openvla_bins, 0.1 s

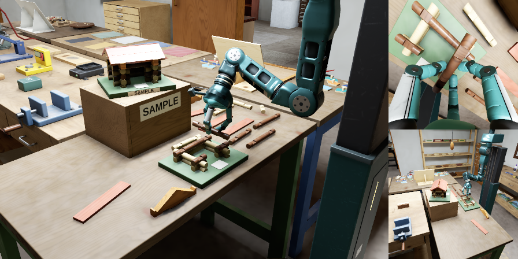R 62 -5 1231, -16 87 47, 50 -34 79, 24, tips 0 -24 152, 16 9 151, -16 9 151. Base. Camera 648, 1 -90 -44

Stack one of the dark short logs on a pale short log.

130 133 133 124 142 126 16 128 128 128 128 128 128 128 128 128 128 128 128
